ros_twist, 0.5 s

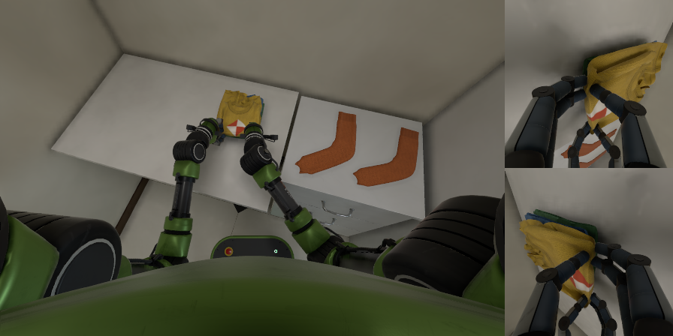R 554 2 846, 55 6 -84, -84 -1 -55, 3, tips 0 -8 146, 12 15 146, -12 9 149. L 567 124 846, 50 -21 -84, 80 -26 54, 2, tips 0 9 144, 12 -10 145, -12 -10 145. Base. Camera 92 0 1572, 40 0 -91, 0 -100 0

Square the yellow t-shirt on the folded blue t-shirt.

right_twist: {linear: {x: -0.019, y: -0.001, z: -0.007}, angular: {x: 0.00, y: 0.00, z: 0.00}}
right_gripper: {position: 0.026}
right_thumb: {thumb_x: 0.000, thumb_y: -0.048, thumb_z: 0.009}
right_index: {index_x: 0.000, index_y: 0.020, index_z: 0.005}
right_middle: {middle_x: 0.000, middle_y: 0.046, middle_z: 0.006}
left_twist: {linear: {x: -0.019, y: 0.006, z: -0.007}, angular: {x: 0.00, y: 0.00, z: 0.00}}
left_gripper: {position: 0.028}
left_thumb: {thumb_x: 0.000, thumb_y: 0.038, thumb_z: 0.008}
left_index: {index_x: 0.000, index_y: -0.034, index_z: 0.006}
left_middle: {middle_x: 0.000, middle_y: -0.033, middle_z: 0.005}
cmd_vel: {linear: {x: 0.000, y: 0.000}, angular: {z: 0.000}}
